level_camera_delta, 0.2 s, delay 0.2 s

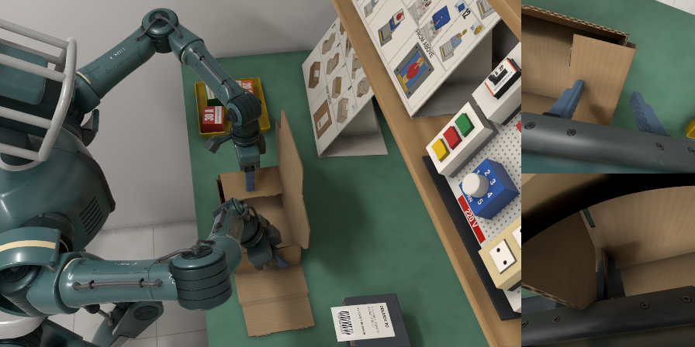R 51 1103 785, 52 85 8, -14 0 99, 2. L -31 1044 999, 1 100 0, -20 1 98, 70. Base. Camera 1946, 0 72 69, 100 0 0

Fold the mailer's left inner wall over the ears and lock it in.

R501506499501500496498 L513506497501502493460 B500500500
